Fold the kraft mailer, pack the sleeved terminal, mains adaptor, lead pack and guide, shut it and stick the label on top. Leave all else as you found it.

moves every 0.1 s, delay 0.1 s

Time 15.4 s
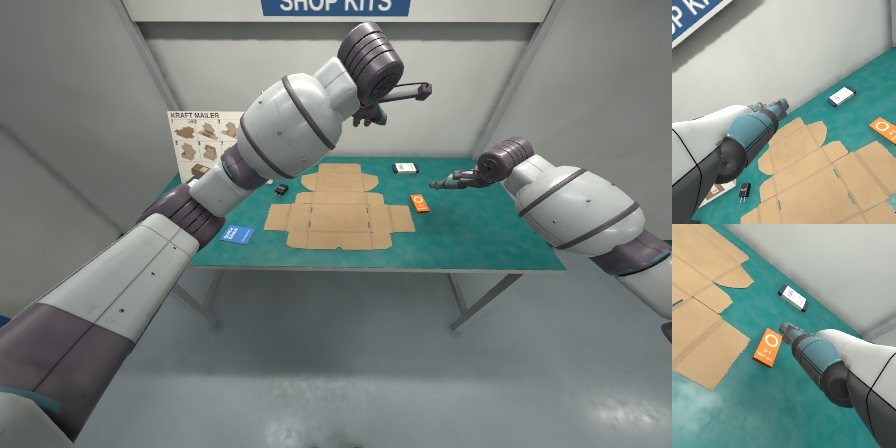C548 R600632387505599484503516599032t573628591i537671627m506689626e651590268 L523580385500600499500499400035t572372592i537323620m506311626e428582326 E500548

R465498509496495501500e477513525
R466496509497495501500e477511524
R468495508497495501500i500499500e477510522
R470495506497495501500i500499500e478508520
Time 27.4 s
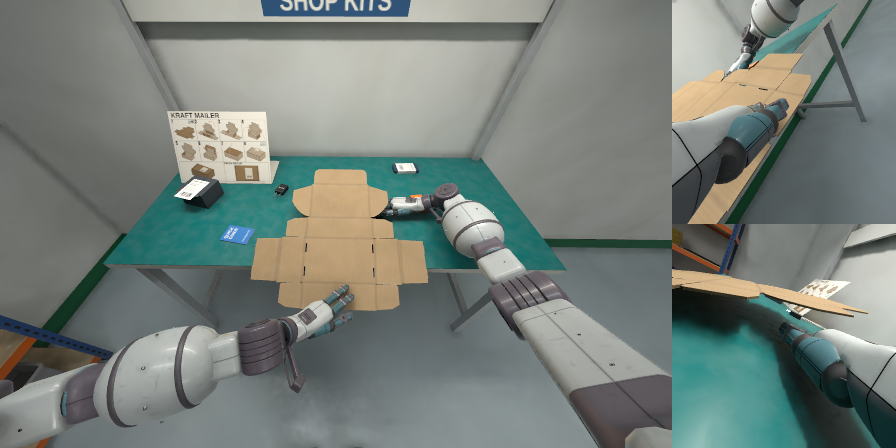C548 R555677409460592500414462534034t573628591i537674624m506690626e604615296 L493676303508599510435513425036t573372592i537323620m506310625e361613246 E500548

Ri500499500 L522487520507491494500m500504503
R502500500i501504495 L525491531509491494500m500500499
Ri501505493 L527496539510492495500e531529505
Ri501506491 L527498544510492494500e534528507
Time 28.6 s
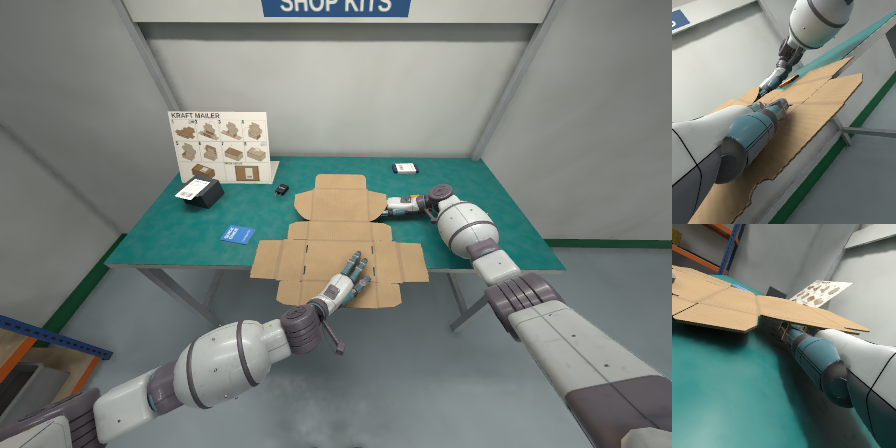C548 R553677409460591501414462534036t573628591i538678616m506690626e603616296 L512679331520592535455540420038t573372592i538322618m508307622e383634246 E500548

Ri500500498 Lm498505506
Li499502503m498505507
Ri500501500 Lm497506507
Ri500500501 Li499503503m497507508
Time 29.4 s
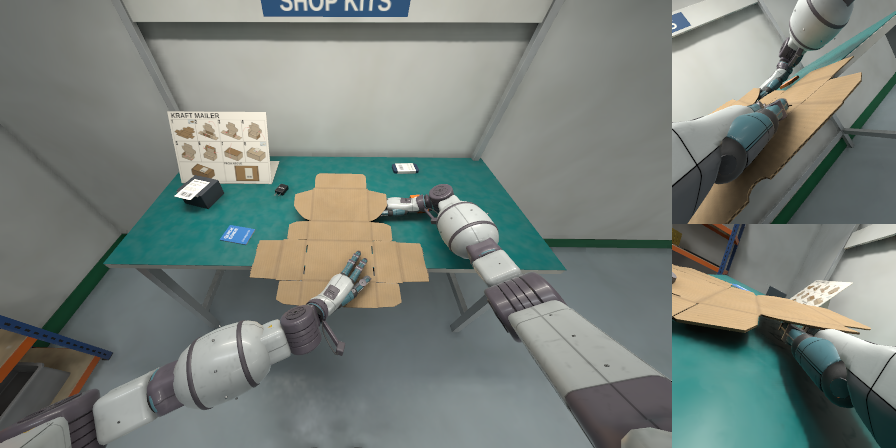C548 R552677409460591501414462534036t573628591i537678616m506690626e602616295 L512679331520591535454541421037t573372592i537322618m507308623e382634245 E500548

R482488492502496500500i501499502 Lm497508508
R477482489503494499500i501499502 Li500502502m498508509
R479479487504493499500i500499502 Li500503502m498507509
R484479485506490499500 Li500502501m498508509
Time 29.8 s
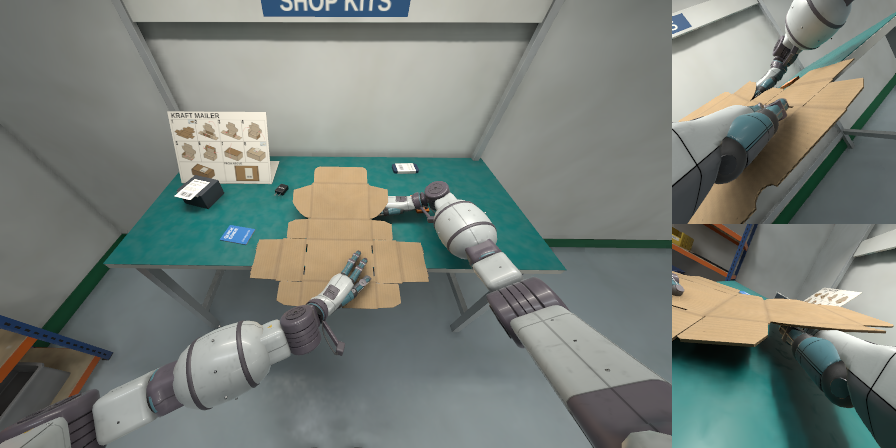C548 R546671405460592501412461527035t573628592i538678619m506690626e603618293 L512678331520591536454541421037t573372592i537322619m506308622e382634245 E500548

R490484481508487499500e512500492 Li500502502m497510511
R495495477507489498500 Lm497511512
R498508473503493498500
R500508471500496498500 Li500502503m497512514
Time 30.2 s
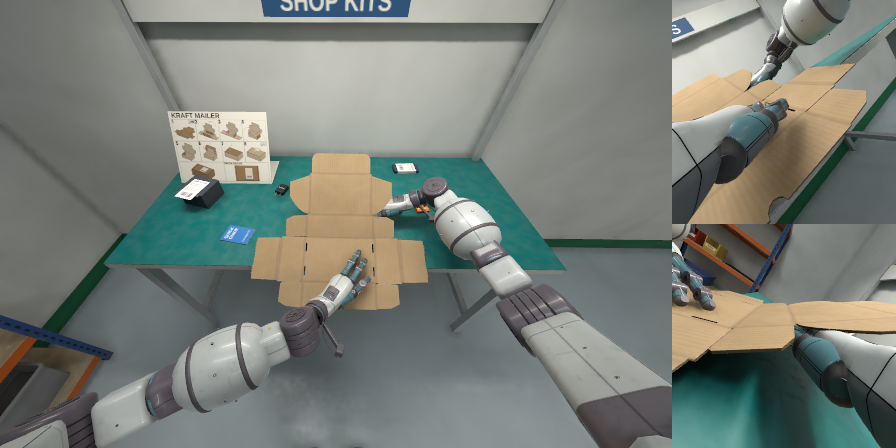C548 R542667397462593504408462510035t571629592i538677620m506690626e608618290 L512678331521590537455543422037t573372592i537323620m507306620e382634244 E500548

R501496472500498497500 Lm497513515
R501488471500499495500t504499499 Li500501502m497514516
R502488469500499494500
R503490468498500492500t507498499 Li500500499m496516518
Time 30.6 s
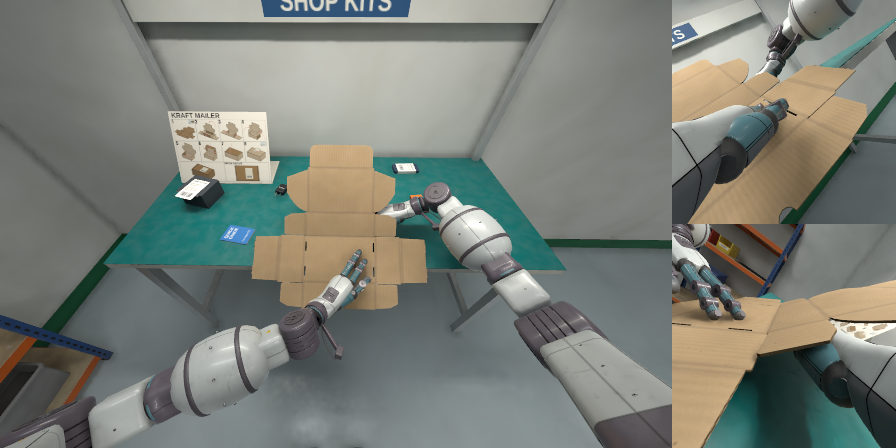C548 R543665385468595502406468509034t567630592i538677620m506690626e615621281 L512677331522589540455545423038t573372592i537324622m507304618e382635243 E500548

R503492467496501491500t509497499 Li500499498
R502494467495502490500 Lm495518520
R501497466494503490500t512496498
R500499465494504491500t516495498e522492484 Li500499499m494524527
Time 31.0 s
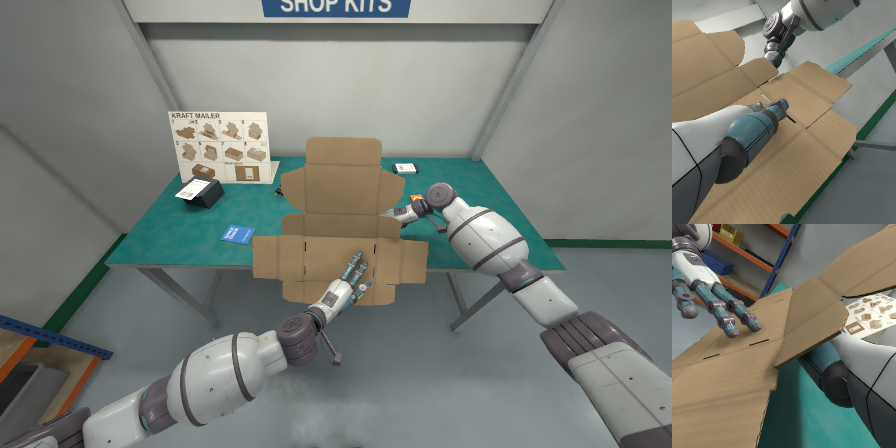C548 R545661373481598495403482515032t562631592i538677620m506690626e624618275 L513678327527588539457547423040t573372592i537323620m509300610e382635239 E500548

R499500466495504491500t519494498 L495507522m492527531
R498502475498503493500t521494498 L490500516494500513500m491530535
R497502487t523493498 L483489506496503515500m490534539e482477540
R498500497t519494497 L473486496497508514500m489532534e465464537
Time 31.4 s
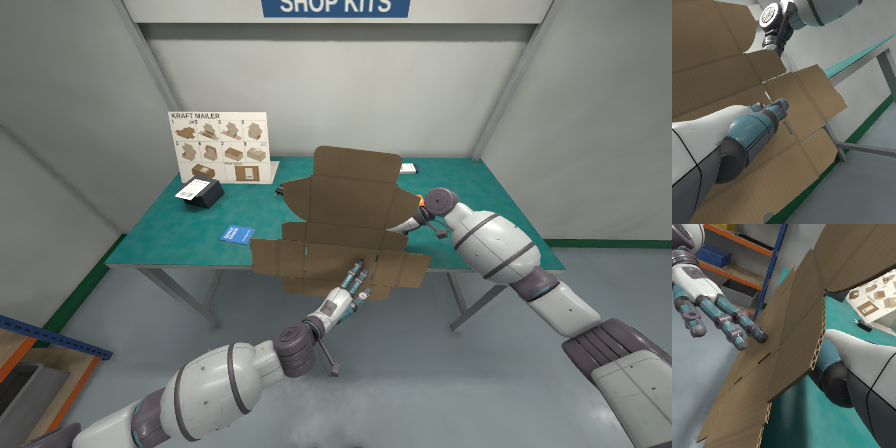C548 R545661361490598485403494523034t570629592i538677620m506690626e631616271 L513679321529588537456547423038t573372592i538323619m513305618e381635234 E500548

Rt513495498 L466491482495513509500m489526522e454453523
Rt498501500 L467498465492516503500m497506504e450449508
Rt490504502 L468500459494517501500m503487490e453448500
Rt489504502 L470502465496518500500m504482485e459450502
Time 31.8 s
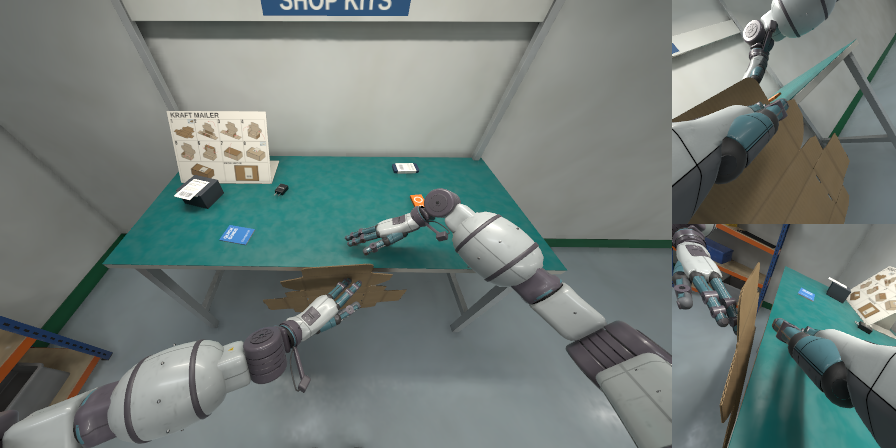C548 R545661360491599488403494522039t582625590i538677620m506690626e632615268 L500676310528591532438542434024t573372592i537323619m502334646e364620236 E500548

L473504474497519500500m504485487e466452508
L475506480498519500500m502489489e472454514
L475506482498519499500m501492492
L476508481498518499500
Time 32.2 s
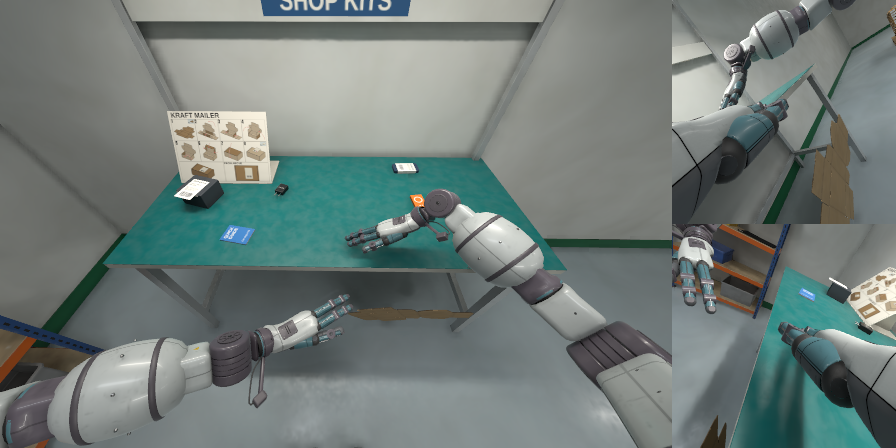C548 R545661360491599488403494521036t574628592i538677620m506690626e632615268 L488677299536591522421542455035t572372592i537323619m506312627e348597239 E500548

R500500499t499500500 L477510481499517499500
L484523485499512500500
L492539491
R500506497502499500500 L498536494
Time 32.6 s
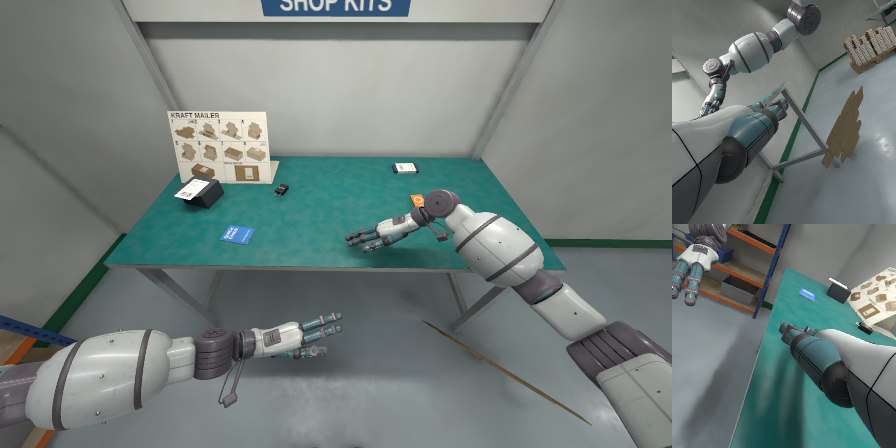C548 R545661360491599488403494521035t573628592i538677620m506690626e632615269 L482684293539591516415543469035t572372592i537323619m506310626e344589243 E500548

R500512493504498499500 L499517497
R500513492505497499500 L500503499
R500508497505497500500
R500504500503498500500
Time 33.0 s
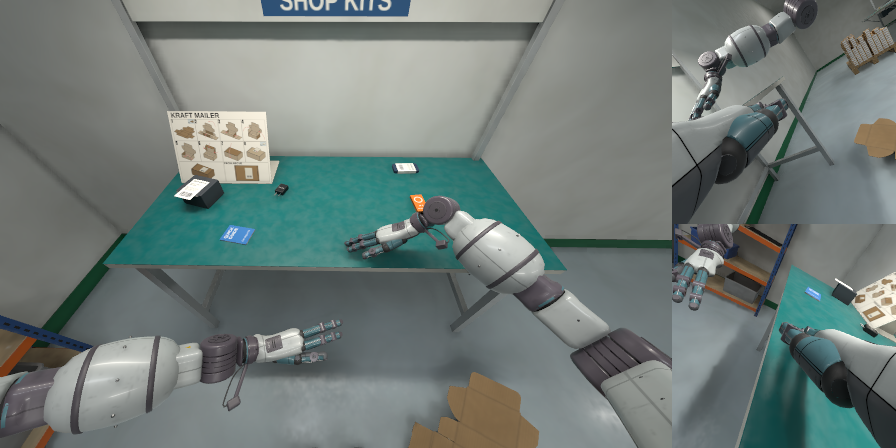C548 R545665358492599493402493518036t573628592i538677620m506690626e633616266 L481691292539591515415542469035t572372592i537323619m506310626e347594242 E500548

hold
R500499500499501500500
R500497499497502500500
R500492505496502501500
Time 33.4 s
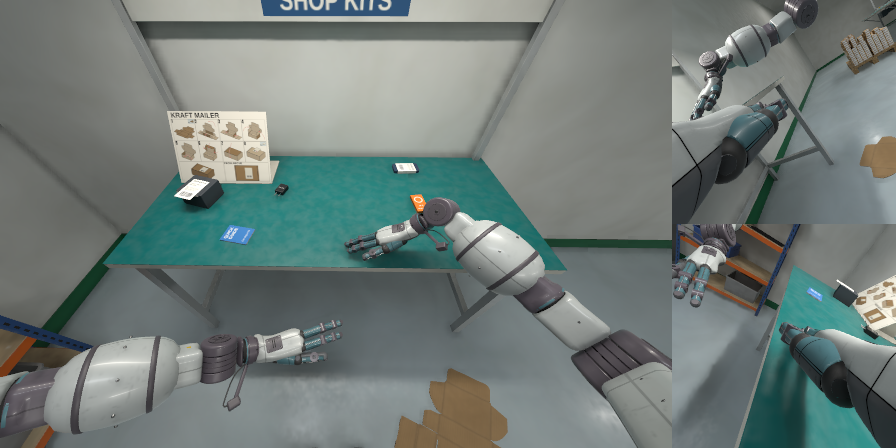C548 R545665358492600494402493518036t573628592i538677620m506690626e633617265 L481691292539591515415542468035t572372592i537323619m506310626e347594242 E500548

R500487514496501503500
R499489522499499504500
R499496527504497506500
R499502528507495508500
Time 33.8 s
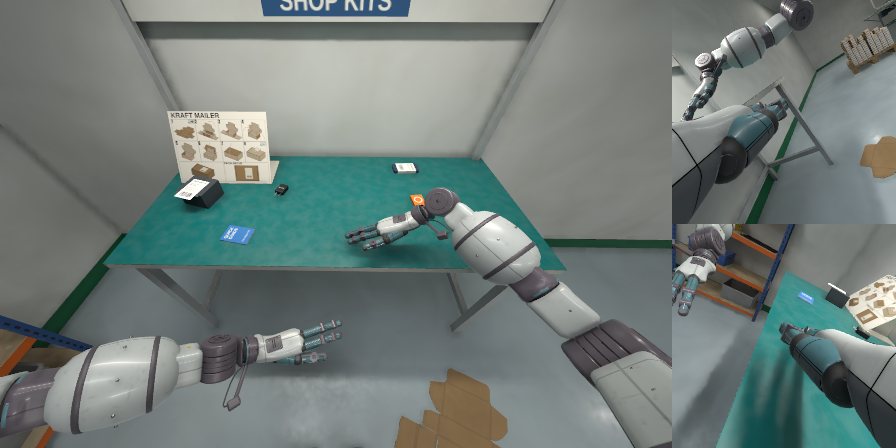C548 R545661365488599491402489518036t573628592i538677620m506690626e630616270 L481691292539591515415542468035t572372592i537323619m506310626e347594242 E500548

R500503529507495508500
R498504528507496509500
R497506528507497509500
R497509528505498509500
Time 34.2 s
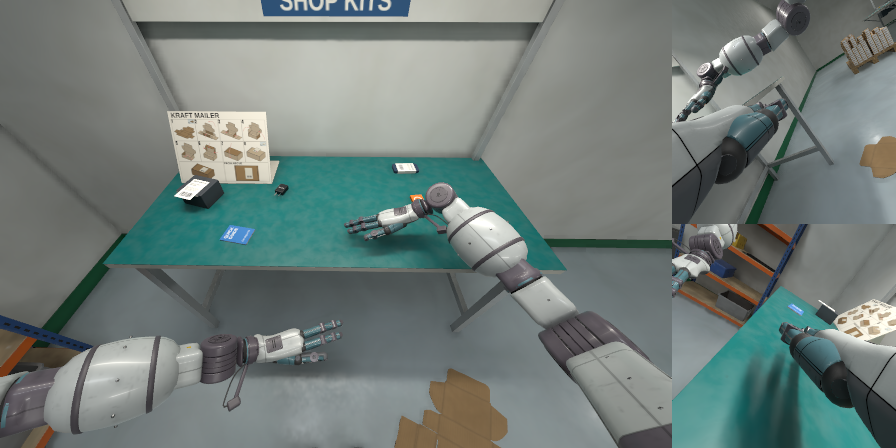C548 R544662377475597500404475510036t573628592i538677620m506690626e624619275 L481691292539591515415542468035t572372592i537323619m506310626e347594242 E500548

R498508529503500507500
R499510528501500506500
R499513526501500505500
R498511518
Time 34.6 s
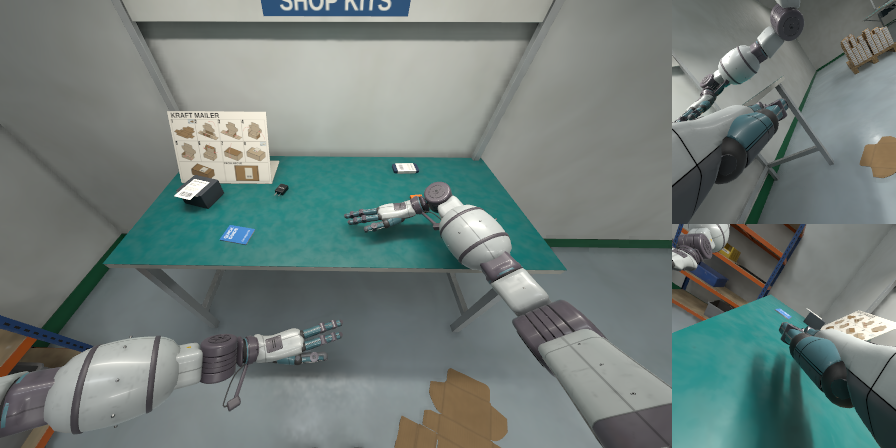C548 R542667390463593502407463507036t573628592i538677620m506690626e612621284 L481691292539591515415542468035t572372592i537323619m506310626e347594242 E500548

R499505508
hold
hold
hold
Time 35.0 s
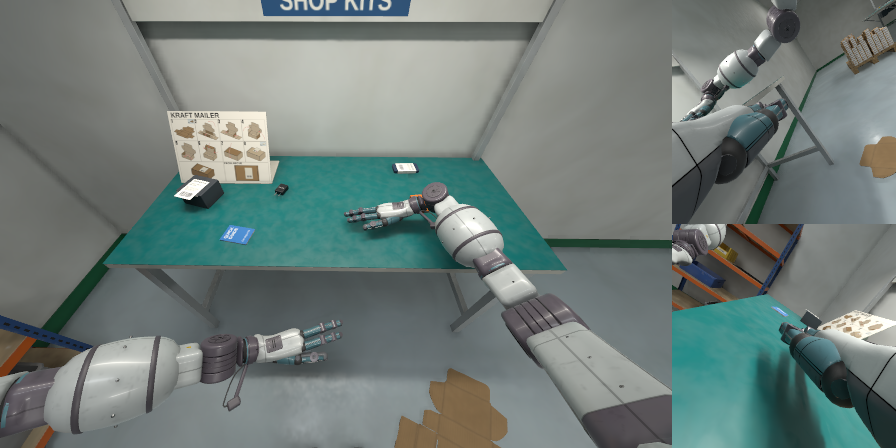C548 R542669392463593503407463507036t573628592i538677620m506690626e610621285 L481691292539591515415542468035t572372592i537323619m506310626e347594242 E500548

hold
E496502
E477511
E446525
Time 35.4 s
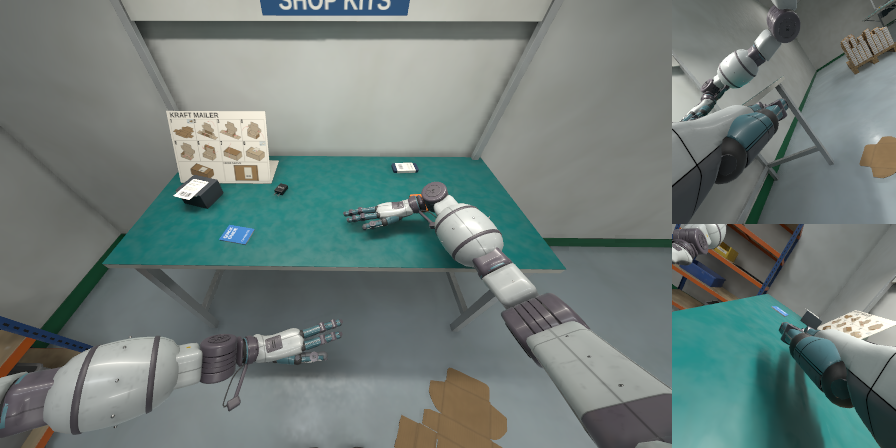C548 R541669392463593503407463506036t573628592i538677620m506690626e610620286 L481691292539591515415542468035t572372592i537323619m506310626e347594241 E499548

E411541
E384553
E373559
E380556
